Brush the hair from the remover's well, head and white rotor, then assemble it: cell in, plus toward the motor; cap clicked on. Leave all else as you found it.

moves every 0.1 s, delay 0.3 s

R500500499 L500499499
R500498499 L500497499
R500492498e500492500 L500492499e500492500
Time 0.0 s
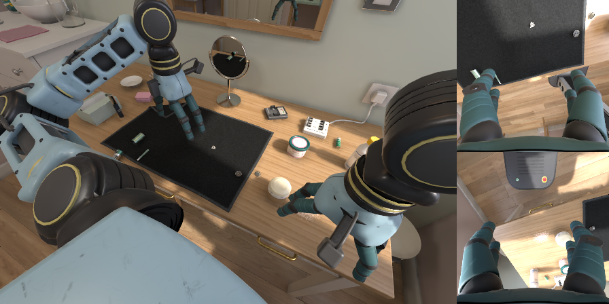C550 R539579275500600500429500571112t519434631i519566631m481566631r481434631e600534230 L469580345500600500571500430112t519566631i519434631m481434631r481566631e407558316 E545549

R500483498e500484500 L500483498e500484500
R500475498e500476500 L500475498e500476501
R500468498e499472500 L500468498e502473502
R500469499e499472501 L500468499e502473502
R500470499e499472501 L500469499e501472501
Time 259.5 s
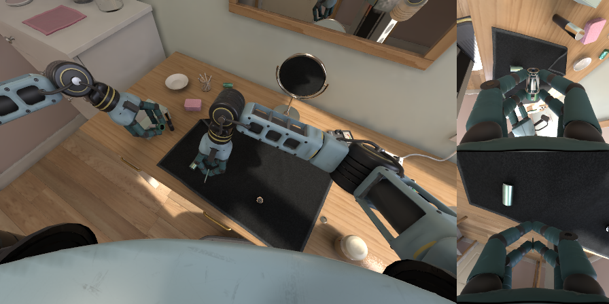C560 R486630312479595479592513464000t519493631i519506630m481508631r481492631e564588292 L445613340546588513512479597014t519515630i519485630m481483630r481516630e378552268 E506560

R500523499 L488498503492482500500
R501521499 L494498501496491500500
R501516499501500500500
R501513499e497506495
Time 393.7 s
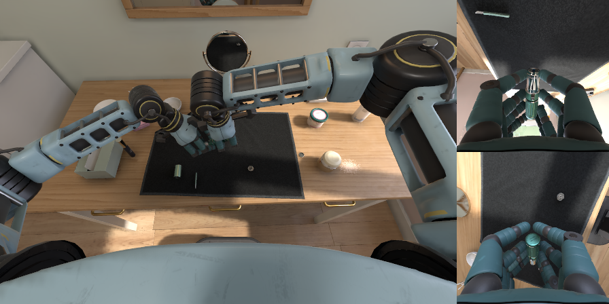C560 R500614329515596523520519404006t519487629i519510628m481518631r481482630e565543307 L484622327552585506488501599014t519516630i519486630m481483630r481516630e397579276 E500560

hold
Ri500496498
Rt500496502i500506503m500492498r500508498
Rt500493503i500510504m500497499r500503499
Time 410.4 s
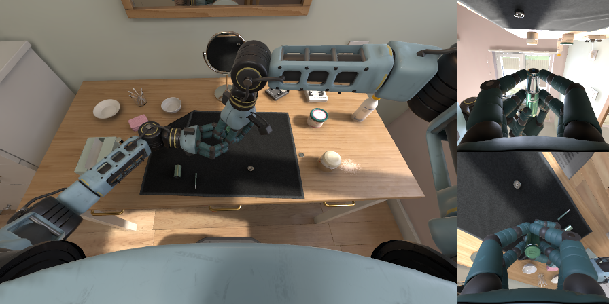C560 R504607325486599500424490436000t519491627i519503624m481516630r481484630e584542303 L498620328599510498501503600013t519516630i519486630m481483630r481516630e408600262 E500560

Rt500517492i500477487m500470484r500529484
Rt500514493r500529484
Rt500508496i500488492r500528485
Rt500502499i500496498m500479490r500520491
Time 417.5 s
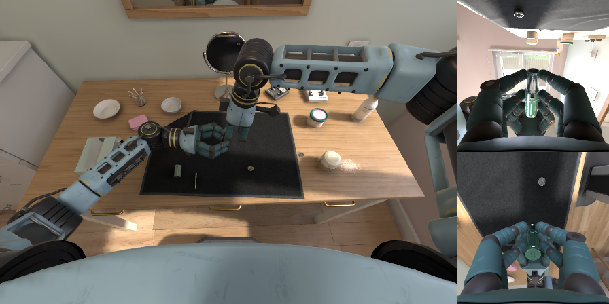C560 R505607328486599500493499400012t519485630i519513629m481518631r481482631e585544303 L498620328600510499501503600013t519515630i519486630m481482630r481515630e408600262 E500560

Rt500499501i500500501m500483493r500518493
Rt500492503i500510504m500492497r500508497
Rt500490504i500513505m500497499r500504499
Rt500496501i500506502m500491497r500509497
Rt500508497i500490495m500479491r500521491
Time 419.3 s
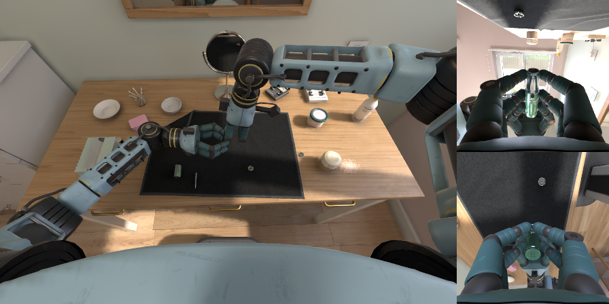C560 R505607328486599500493499400000t519493627i519505625m481516630r481483631e585544303 L498620328600510499501503600013t519515630i519486630m481483630r481515630e408600262 E500560

Rt500490503i500513505m500497499r500504499
Rt500496501i500506502m500491497r500509497
Rt500508497i500490495m500479491r500521491
Rt500517492i500476487m500469484r500531483
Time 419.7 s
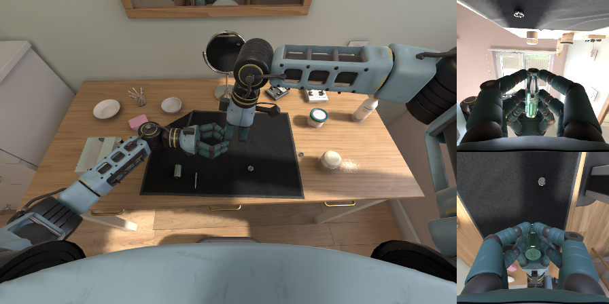C560 R505607328486599500493499400004t519488628i519509627m481517631r481482631e585544303 L498620328600510499501503600013t519515630i519486630m481482630r481515630e408600262 E500560

Ri500479489
Rt500505498i500491496m500474487r500527487
Rt500499501i500500501m500483493r500518493
Rt500492503i500510504m500492497r500508497
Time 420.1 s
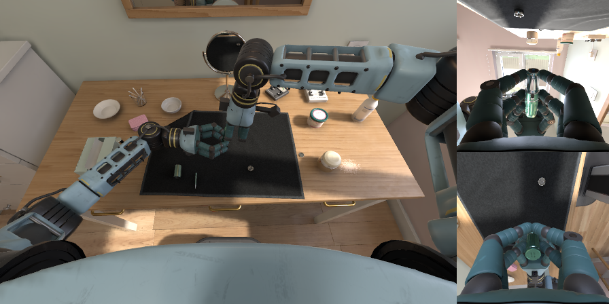C560 R505607328486599500493499400000t519493626i519504624m481516630r481483631e585544303 L498620328600510499501503600013t519515630i519486630m481482630r481515630e408600262 E500560

Rt500490503i500513504m500497499r500504499
Rt500496501i500507502m500491497r500509497
Rt500508497i500490495m500479491r500521491
Rt500517493i500477488m500469484r500531484
Rm500470484
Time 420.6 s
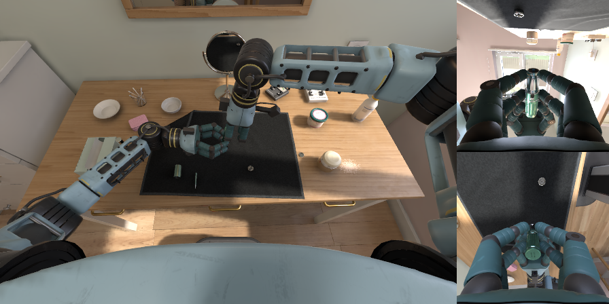C560 R505607328486599500493499400013t519485629i519514628m481518631r481482631e585544303 L498620328600510499501503600013t519515630i519486630m481482630r481515630e408600262 E500560

R500499498500502500500t500506497i500490495m500473486r500528486
R500499496498518500500t500499500i500499500m500482492r500519492
R499499493495536500500t500493503i500509504m500491497r500509497e499495500
R497499491493551500500t500490504i500514505m500497499r500504499
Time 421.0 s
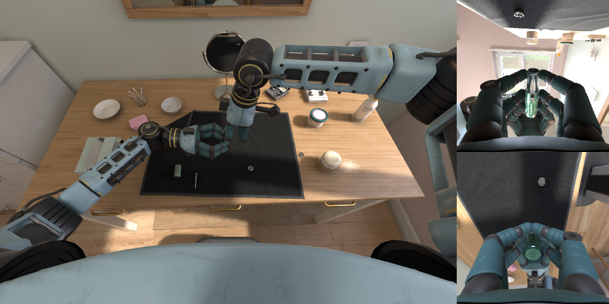C560 R505607328486599500493499400000t519493626i519504624m481516630r481483631e585544303 L498620328600510499501503600013t519515630i519486630m481482630r481515630e408600262 E500560

R496499491492557500500t500495502i500508503m500493498r500508497
R494499491491559500500t500507497i500492496m500480492r500520491
R494499492492557500500t500517492i500477488m500470485r500531484
R495499494494542500500m500471484r500531484
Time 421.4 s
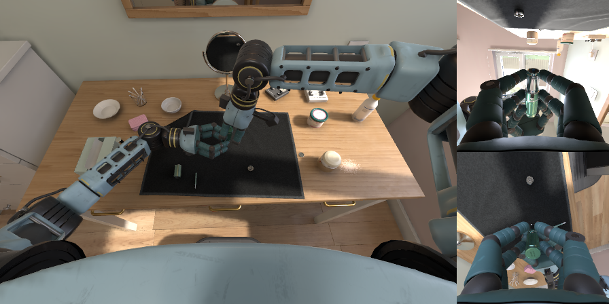C560 R504607326486599500454494411011t519485630i519513628m481517631r481482631e585543303 L498619328599510498501503600013t519515630i519486630m481482630r481515630e408600262 E500560

R498499496496524500500t500506497i500489494m500475487r500527486
Rt500499500i500499500m500485493r500518492 Li501525488m501532483r501471483
R501500496t500493503i500509504m500501501r500502500 Lt500484493i501525487m501535481r501475484
Rt500493504i500511505m500506503r500497502
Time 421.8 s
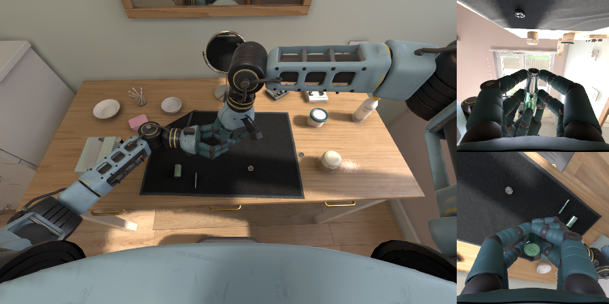C560 R502607324487599501413489452000t519493626i519504624m481511629r481487630e583542304 L498619328599510498502503600013t518515630i519486630m481480631r481513630e408600262 E500560

Rt500498502i500505503m500501502r500501501
Rt500509497i500489496m500489495r500513494 Li501526487m501536481r501476486
Rt500517491i500476487m500478487r500524486
R501501497500499500500r500524486
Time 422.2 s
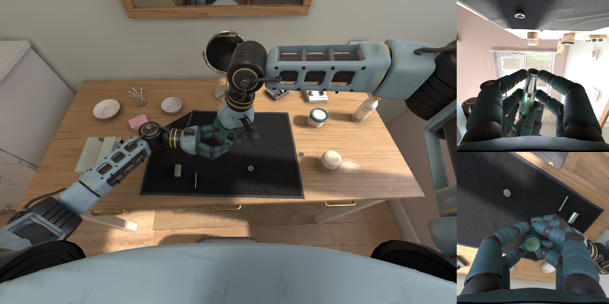C560 R502606324486599500410488457009t519487630i519511628m481508628r481491629e583542304 L498620328599510498502502600013t518515630i519485631m481478632r481511629e408600262 E500560

Rt500509496i500486492m500483490r500520489
R501500496t500503500i500495498m500492496r500511495
Rt500496502i500505502m500501501r500501500
R500500499500500500500t500494502i500509503m500506502r500497501
Rt500495502m500504502
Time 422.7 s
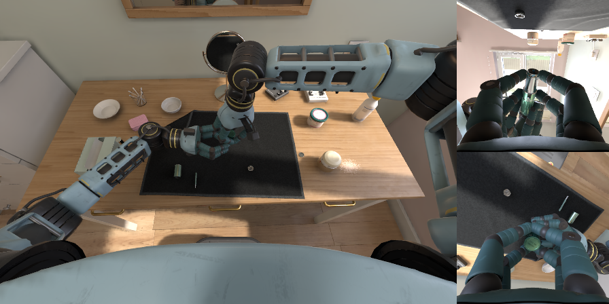C560 R502606325486599500411488457000t519493627i519504626m481505627r481493628e583542304 L498620328599510498502502600013t518515630i519485631m481478632r481511629e408600262 E500560

Rt500498501i500504502
R501500498t500500501
Rr500501500 Lt500486494i501527486m501536480r501476486
R501499499500500500500t500501500i500499500
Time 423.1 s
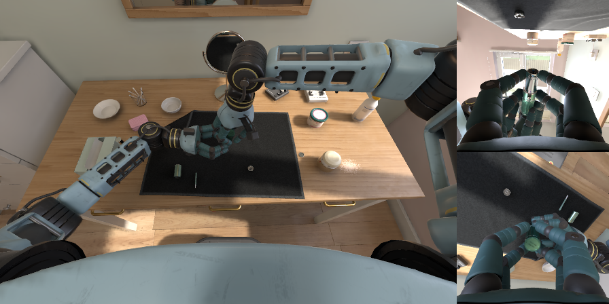C560 R502606325486599501410488457008t519488630i519512629m481508629r481491629e583542304 L498620328599510498502502600013t518514630i519485631m481478632r481511629e408600262 E500560

R500500499
Rt500501500i500499500
Rm500499500
Rt500501500i500499500
hold
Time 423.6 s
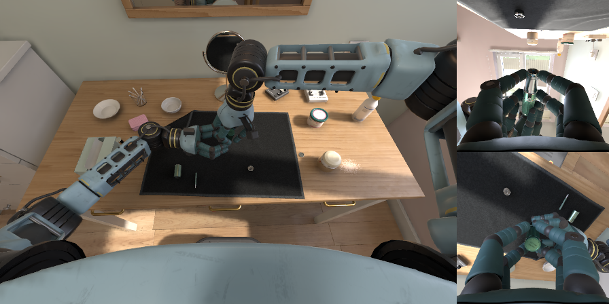C560 R502606325486599501410488458007t519489630i519512629m481509629r481490629e583542304 L498620328599510498501502600013t518515630i519485631m481479631r481512629e408600262 E500560

Rt500499500i500501500m500502500r500499500
Rt500492501i500508501m500509501r500492501
Rt500487501i500513502m500516502r500486502
Rt500487501i500513502m500515502r500486502
Rm500512501r500488500 Lm500535480
Rm500505500r500495500
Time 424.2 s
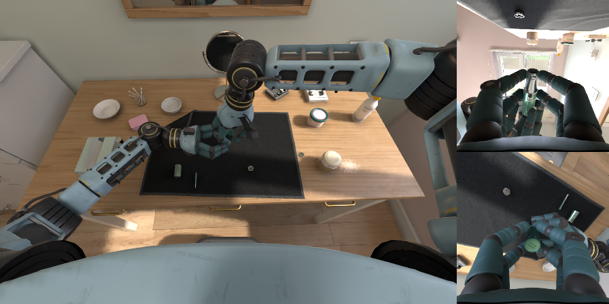C560 R502606325486599501410488458018t519482631i519517630m481516630r481484631e583542304 L498619328599510499501503600013t518515630i519485631m481480631r481513630e408600262 E500560

Ri500502500
hold
hold
hold
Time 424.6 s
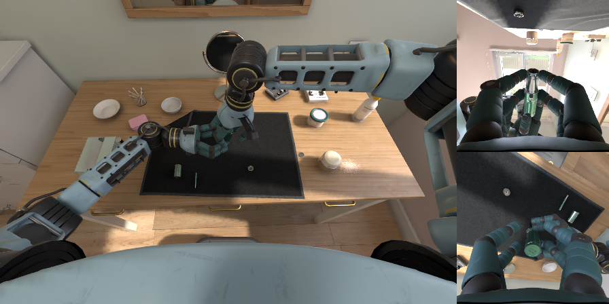C560 R502606325486599500410488458035t519474631i519525631m481526631r481474631e583542304 L498619328600510499501503600013t518515630i519485631m481481630r481514630e408600262 E500560

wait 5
R504501494503490500500t500501500m500499500r500501500
R508502490507479500500
R509502492509465499500
R509501497508456499500
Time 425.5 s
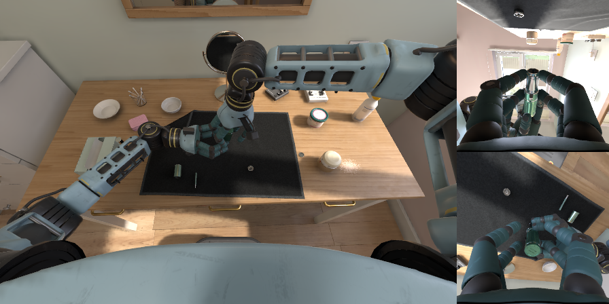C560 R502606325486599501410488457035t519474631i519525631m481526631r481474631e583542304 L498619328600510499501503600013t518515630i519485631m481481630r481514630e408600262 E500560

R507500502507454498500
R505500504506458498500
R503500504504471498500
Rt500505500i500495500m500495500r500505500
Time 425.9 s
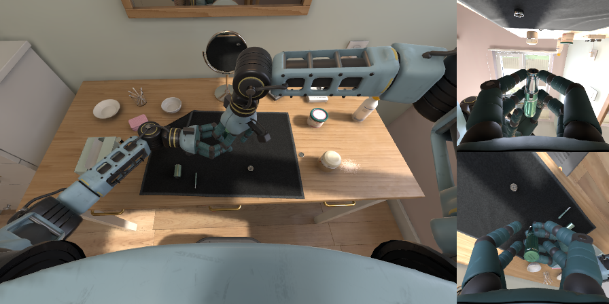C560 R505607323486599504434494425034t519475631i519525631m481525631r481475631e586543303 L498619328600510499501503600013t518515630i519485631m481481630r481514630e408600262 E500560

R500499500501494500500
R500499499t500505500i500495500r500505500
Rt500505500i500495500m500495500r500502500
Rt500502499i500497499m500497499r500504499
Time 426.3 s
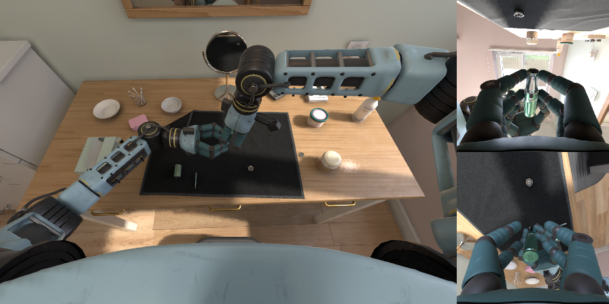C560 R506607325486599504461498408032t519476631i519525631m481524631r481476631e586543302 L498619328600510499501503600013t518515630i519485631m481481630r481514630e408600262 E500560

Rt500507497i500488495m500488496r500514495
Rt500510495i500483492m500483493r500520492
Rt500514494i500477489m500478489r500526488
Rt500513494i500481490m500475487r500529486
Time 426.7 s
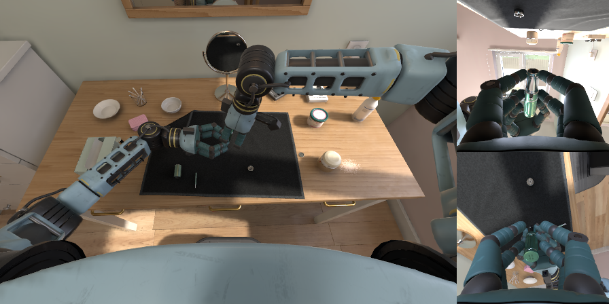C560 R506607325486599504462498407019t519483631i519518631m481518630r481479631e587543302 L498619328600510499501503600013t518515630i519485631m481481630r481514630e408600262 E500560

Rt500508496i500487493r500529485
Rt500503499i500496499m500483493r500521491
Rt500496502i500506503m500493498r500511496
Rt500490504i500514506m500502501r500502500
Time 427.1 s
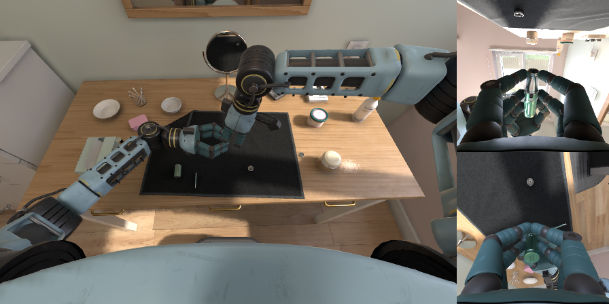C560 R506607325486599504462498408000t519492627i519504625m481514629r481482630e587543302 L498619328600510499501503600013t518515630i519485631m481481630r481514630e408600262 E500560

Ri500513504
Rt500501499i500498499m500490496r500514495
Rt500513494i500482490m500478489r500526488
Rt500516492i500476487m500474486r500530484
Rt500511495i500483491r500529485 Lt501486495i499527485m499534481r499474486
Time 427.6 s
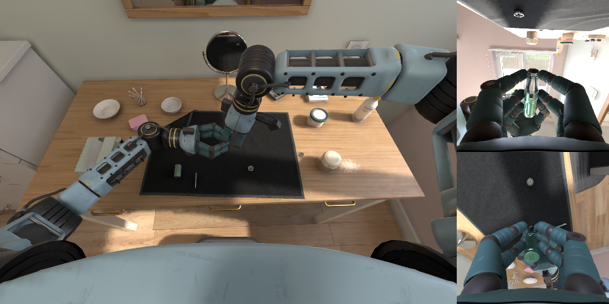C560 R506607325486599504462498407015t519484630i519515629m481516630r481480631e587543302 L498619328600510499501503600013t518515630i519485631m481481630r481514630e408600262 E500560

Rt500505498i500492496m500479490r500525488
Rt500498501i500502501m500488495r500516494
Rt500492503i500511504m500498499r500506498
Rt500490503i500514505m500502500r500502499
